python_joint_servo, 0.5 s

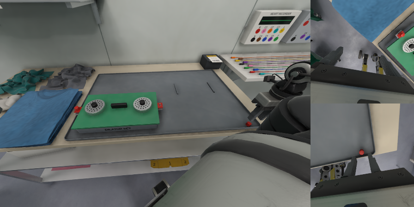R joints 82 139 -96 120 -91 77 11, 99 -548 63, -1 -1 -100, -50 -87 1, 34. L joints 105 46 -90 85 -81 101 -139, 492 254 216, 0 0 -100, 0 -100 0, 110. Torso joints 375. Base. Head -34 46. Camera 107 -45 429, 58 -39 -72, -56 -83 0
right.servo_j([1.434, 2.418, -1.676, 2.086, -1.587, 1.352, 0.190])
right.gripper.move(0.034)
left.servo_j([1.826, 0.799, -1.566, 1.488, -1.406, 1.771, -2.434])
left.gripper.move(0.110)
torso.move(0.375)
base.move(0.000, 0.000, 0.000)
head.move(-0.593, 0.802)

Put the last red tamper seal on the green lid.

right.servo_j([1.464, 2.391, -1.784, 2.064, -1.640, 1.282, 0.198])
